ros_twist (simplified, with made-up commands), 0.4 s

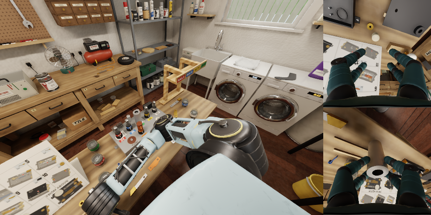R 291 81 100, 24 24 -94, -51 86 9, 28, tips 19 -22 130, 19 22 130, -19 23 131, -19 -23 131. L 418 478 131, 27 18 -95, -31 95 9, 50, tips 19 33 131, 19 -33 131, -19 -33 131, -19 33 131. Base. Camera 109 -57 680, 49 -52 -70, -73 -69 0

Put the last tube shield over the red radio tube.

right_twist: {linear: {x: 0.003, y: -0.002, z: 0.032}, angular: {x: 0.00, y: 0.00, z: 0.00}}
right_gripper: {position: 0.013}
right_thumb: {thumb_x: 0.002, thumb_y: -0.008, thumb_z: 0.004}
right_index: {index_x: 0.000, index_y: 0.013, index_z: 0.008}
right_middle: {middle_x: 0.000, middle_y: 0.014, middle_z: 0.006}
right_ring: {ring_x: 0.000, ring_y: -0.012, ring_z: 0.006}
left_twist: {linear: {x: 0.000, y: 0.000, z: 0.000}, angular: {x: 0.00, y: 0.00, z: 0.00}}
left_gripper: {position: 0.050}
left_thumb: {thumb_x: 0.000, thumb_y: 0.000, thumb_z: 0.000}
left_index: {index_x: 0.000, index_y: 0.000, index_z: 0.000}
left_middle: {middle_x: 0.000, middle_y: 0.000, middle_z: 0.000}
left_ring: {ring_x: 0.000, ring_y: 0.000, ring_z: 0.000}
cmd_vel: {linear: {x: 0.000, y: 0.000}, angular: {z: 0.000}}
